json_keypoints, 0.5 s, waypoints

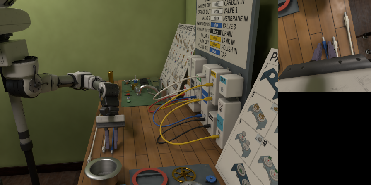R 583 -128 17, -1 -50 -87, -100 0 1, 20. Base. Camera 659 -950 505, 5 95 -31, 100 -6 -4
{"arm": {"points": [584.0, -67.8, 121.4, 602.9, -127.6, 17.2, 563.1, -127.5, 17.5]}, "base": [0.0, 0.0, 0.000]}

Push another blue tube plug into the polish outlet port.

{"arm": {"points": [582.9, -67.9, 118.4, 592.0, -127.8, 14.4, 572.0, -127.7, 14.5]}, "base": [-0.1, 0.0, 0.000]}
